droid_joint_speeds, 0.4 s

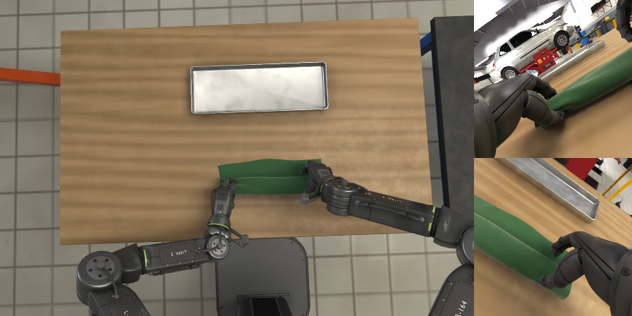R joints 90 39 -121 109 56 -48 92, 477 -107 910, -28 20 -94, 96 -2 -28, 46, tips 12 10 105, 20 69 106, 6 69 105, -8 34 54, -18 33 48. L joints 64 46 -118 118 -25 -67 124, 464 111 882, 42 -23 -88, -90 1 -44, 22, tips 13 -21 105, 20 -55 106, 5 -56 106, -8 -35 48, -18 -35 43. Torso joints 802. Base. Camera 473 90 1939, 8 0 -100, -4 -100 -1

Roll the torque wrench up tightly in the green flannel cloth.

[-0.75, 0.05, -0.05, 0.27, -2.36, -0.81, 0.89, 0.43, 0.000, 0.000, 0.000, 0.000, 0.000, 0.000, 0.000, 0.000, 0.000, 0.000, 0.000, 0.000, -0.001, 0.000, 0.002, 0.00, 0.00, 0.00, -0.01, 0.00, 0.00, 0.00, 0.91, 0.000, 0.000, 0.000, 0.000, 0.000, 0.000, 0.000, 0.000, 0.000, -0.002, -0.004, -0.004, -0.001, -0.004, -0.001, 0.001, 0.000, 0.000, 0.000]
